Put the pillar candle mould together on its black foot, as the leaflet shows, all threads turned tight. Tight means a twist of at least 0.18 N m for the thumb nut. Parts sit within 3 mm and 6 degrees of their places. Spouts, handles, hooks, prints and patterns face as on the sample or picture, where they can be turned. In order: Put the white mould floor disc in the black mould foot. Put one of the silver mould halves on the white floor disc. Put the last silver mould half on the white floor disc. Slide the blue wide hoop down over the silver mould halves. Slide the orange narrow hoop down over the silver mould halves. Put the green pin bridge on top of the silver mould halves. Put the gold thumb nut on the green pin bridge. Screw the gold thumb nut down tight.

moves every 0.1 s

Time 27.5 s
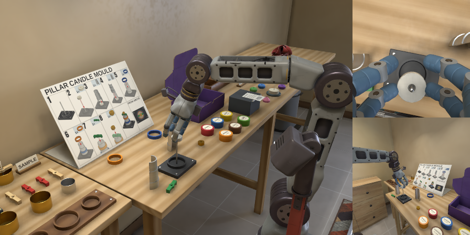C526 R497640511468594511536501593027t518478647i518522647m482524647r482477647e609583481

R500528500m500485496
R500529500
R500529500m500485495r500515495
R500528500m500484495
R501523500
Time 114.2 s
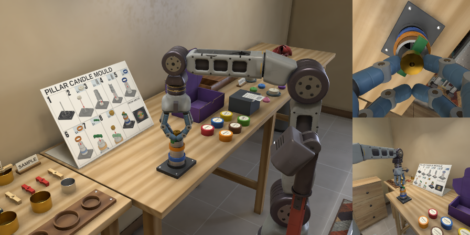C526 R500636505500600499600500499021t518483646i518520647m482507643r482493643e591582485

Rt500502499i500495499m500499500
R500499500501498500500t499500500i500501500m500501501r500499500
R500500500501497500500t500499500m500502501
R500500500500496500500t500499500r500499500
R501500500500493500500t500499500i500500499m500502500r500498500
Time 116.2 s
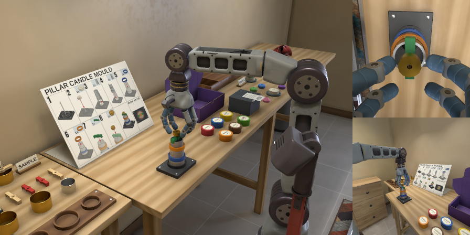C526 R501636514500600500409500542033t518475647i518525647m482524647r482476646e592582485

R492500503500443500500
R492500501500443500500
R491501499501443500500
R492500497500443500500
R493499495500443500500
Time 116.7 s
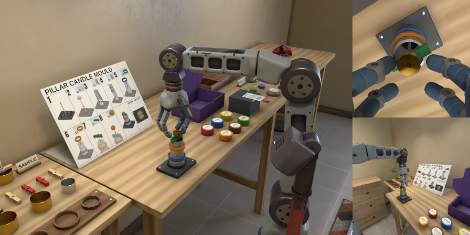C526 R497636513500600499419500442033t518475647i518525647m482524647r482476646e587582487

R493500494500443500500
R495501493500444501500
R497500492500444501500
R499500492501443500500
R500500492501443500500
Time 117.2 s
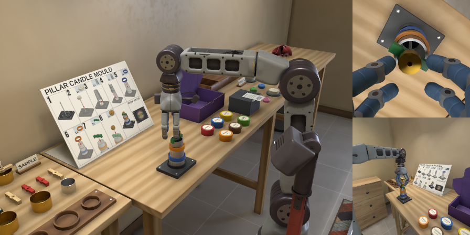C526 R495636509500600500509500400033t518475647i518525647m482524647r482476646e586582487

R502500491500443500500
R503500492500443500500
R505500493500444500500
R506500494500446500500
R504500496500464500500
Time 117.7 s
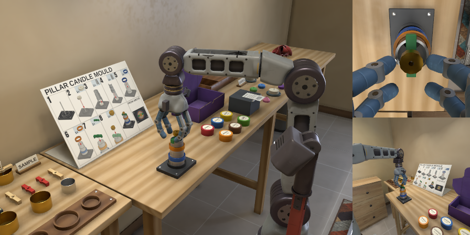C526 R497636506500600500585500447033t518475647i518525647m482524647r482476646e589582486

R501500499500486500500
hold
R500500500500500500500
Rt500501500i500498500m500499500r500501500
R500500500500501500500t500505500i500495500m500495500r500504500
R500500501500502500500i500495500r500505500
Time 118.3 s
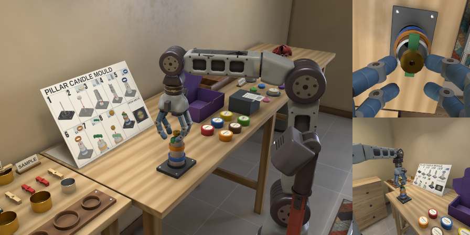C526 R498636506500600500591500458030t518477647i518523647m482523647r482477646e590582486

R500500501500502500500t500505500i500495500m500495500
R500500500500503500500t500505500i500498500m500495500r500505500
R499500500500507500500t500503499i500494498m500495499r500504499
R498500501500513500500t500514494i500477490m500479491r500521491
R497500502500523500500t500525487i500462479m500466480r500534480
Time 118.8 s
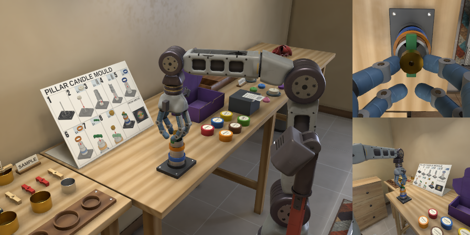C526 R497636506500600500585500448021t518483646i518519646m482512645r482487644e589582486

R496500504500534500500t500526486i500461477m500469480r500531481
R496500506500545500500t501526487i500463480m500477487r500522487
R496499507500553500500t501524489i500465482m500480489r500520490
R497499508500556500500t501523490i500467484m500482491r500518491
R499499508500557500500t500522490i500469485m500483491r500517491
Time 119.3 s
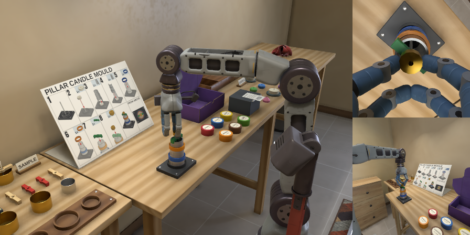C526 R495636509500600500519500402019t519483646i518518646m482505642r482494642e587582486

R501500508499557500500t500520491i500472487m500485492r500515493
R503500508499557500500t500518492i500475489m500488494r500512494
R505500506500557500500t500517493i500477490m500490495r500510495
R506500505500557500500t500516494i500479492m500491496r500509496
R507500504499557500500i500480492
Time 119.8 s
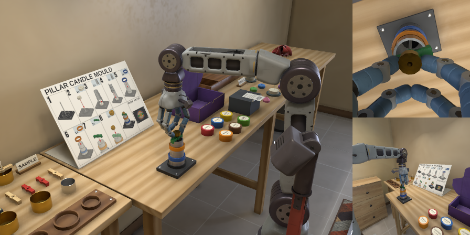C526 R497636514499600500418500442019t518482647i518517646m482505642r482494642e587582487

R508500502499557500500t500516494m500492496r500508497
R508500500499557500500t500515494i500482493m500493497r500507497
R508500499499557500500t500514495i500484494m500494498r500506498
R508500497499557500500t501514495i500485495m500495498r500505498
R507500495500557500500t501513495i500486495m500496498r500504498
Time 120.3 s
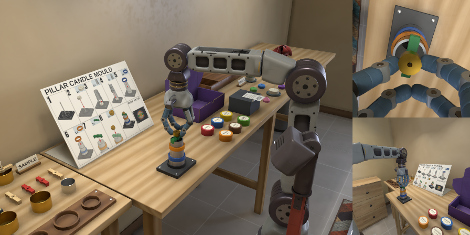C526 R502636514500600500409500541020t518481647i518517646m482506643r482494643e591582486

R506499493500557500500i500487495m500497498r500503498
R504500492500557500500t501511496i500488496m500498499r500502499
R503500491499557500500
R501500490499557501500t501512496i500487496m500497499r500503499
R499500490500557501500t501513495i500486495m500496498
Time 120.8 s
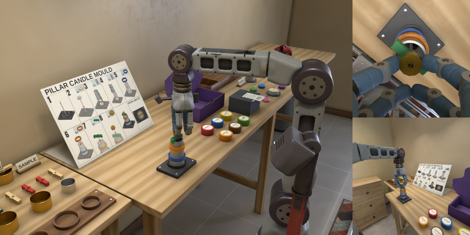C526 R505636510500600500490500600020t518482647i518518647m482506643r482493643e594582484

R497500490500557500500t501511496m500497499
R496500491500557500500t501510496i500487495m500498499r500501499
R494500492500557500500t500509497m500499500r500501500
R493500493500556500500t500508497i500488496m500501500r500499500
R492500495499556501500
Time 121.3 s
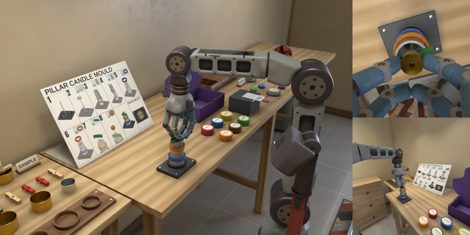C526 R503636506500600500574500567021t518483646i518520647m482507643r482492643e594582485

R491500497500557501500t501507497
R491500498500554500500m500499500
R493500499500536500500t501509497i500485495m500498499r500502499
Rt500510496i500483494m500496498r500504499
Rm500496498
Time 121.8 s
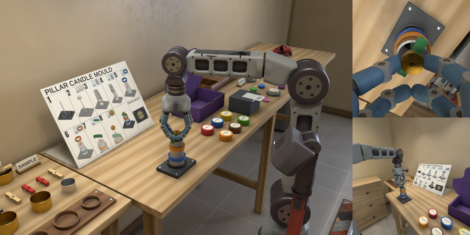C526 R500636505500600500600500499020t518483646i518520647m482506643r482493643e591582485

R500499500500500500500i500484494m500497499
Rt500509496m500498499r500502499
Rt500508497i500485495m500499500r500501500
Rt500507498i500489497
R500500500500499501500t500503499i500496499
R500500500500498501500t500500499i500501500m500500499r500500499
R500500500500497500500t500499500r500499500
R500500500500497500500m500501500
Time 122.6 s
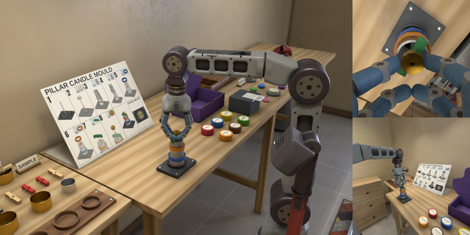C526 R500636505500600500600500501024t518482646i518521647m482507643r482492643e592582485

R501500500500493500500t500499500i500500499m500502500r500499500
R502500500500487500500t500497500i500502500m500503501r500497500
R503500501500477500500t500494500i500506500m500510502r500490502
R505500501500466500500i500505499m500513502r500487502
R507500503500455500500i500502499m500512502r500489502
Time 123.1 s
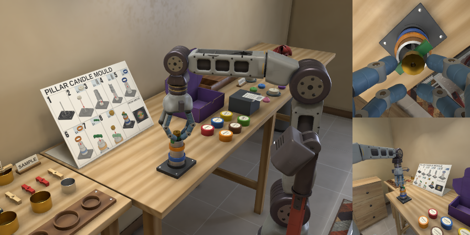C526 R501636506500600500594501535033t518476646i518526647m482516644r482484644e593582485

R507500504501447500500i500499500m500508502r500492502
R506500506501444500500
R505500507500443500500m500503501
R503500508500443500500
R502500508500443500500r500499500
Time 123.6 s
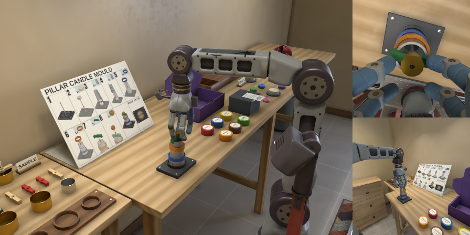C526 R504636508500600500531500595034t518476646i518525647m482524646r482476646e595582484

R500500509500444500500
R498500509500444500500
R496500508501443500500
R495500507501443500500
R493501505500443500500
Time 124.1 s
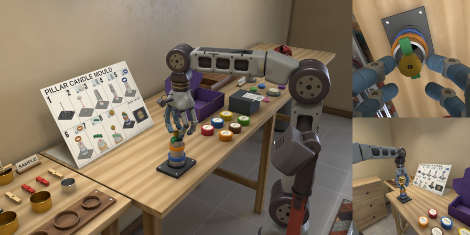C526 R503636513500600500426500567033t518476646i518525647m482524646r482476646e592582485

R492501504500443500500
R492500503500443500500
R492499501500443500500
R492500499500443500500
R492501497500443500500
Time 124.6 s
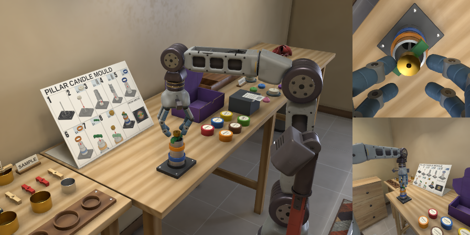C526 R499636514500600500402500480033t518476646i518525647m482524646r482476646e588582486

R492500495500443501500
R493500494500443501500
R495500493501444500500
R497500492501444500500
R499500492500443500500
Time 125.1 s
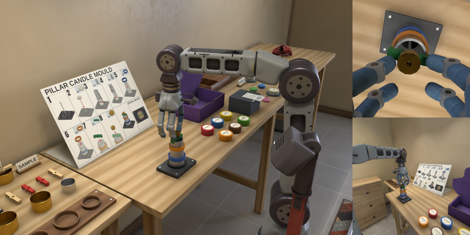C526 R495636511500600500478500402033t518476646i518525647m482524646r482476646e586582487

R500500491500443500500
R502500491500443500500
R503500492500443500500
R505500494500443500500
R506500495500446500500
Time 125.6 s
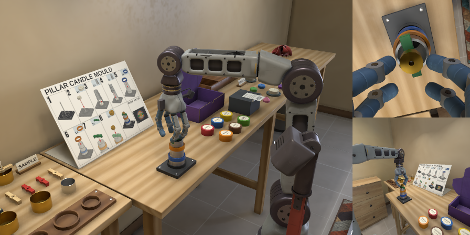C526 R497636507500600500574500432033t518476646i518525647m482524646r482476646e588582486

R505500496500465500500
R502500498500486500500
R500500500
hold
Rt500501500i500498499m500499500r500501500
